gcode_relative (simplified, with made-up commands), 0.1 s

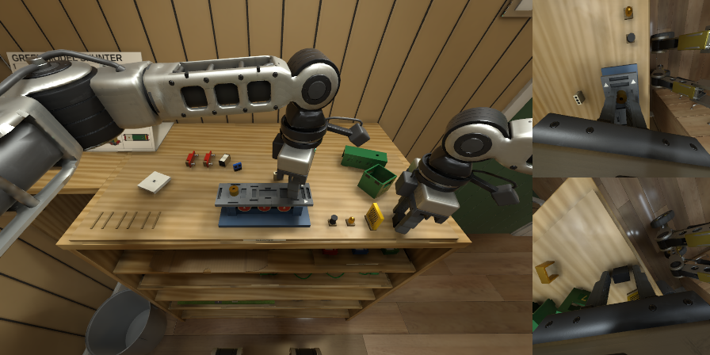R 359 -289 31, 0 0 -100, -94 35 0, 40. L 389 -58 93, 0 -1 -100, -94 34 0, 17. Base. Head 0 45. Camera 121 0 392, 71 0 -71, 0 -100 0

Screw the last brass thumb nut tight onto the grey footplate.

T2 G91 G1 X0.0 Y0.0 Z0.0 A0.0 B0.0 C0.0 S14.0
